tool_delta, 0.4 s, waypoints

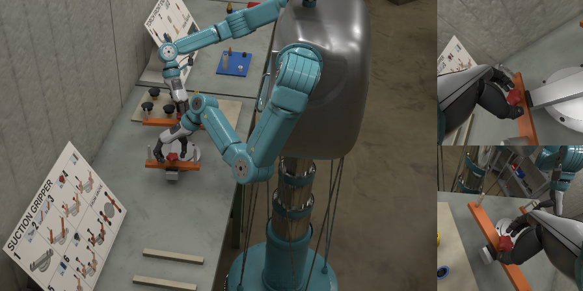R -120 1222 1687, 0 100 0, 32 0 -95, 50, tips 15 14 124, 24 79 125, 7 79 125. L -138 1224 1458, 0 100 0, 97 0 24, 50, tips 15 -14 125, 24 -79 126, 6 -79 126. Base. Camera 2167, 1 63 78, 100 -1 0

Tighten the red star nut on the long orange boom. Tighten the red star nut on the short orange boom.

R500500500500500500487t501509500i500492500m500493500 L500501500500500501488t500492500i500508500m500508500 B499500500
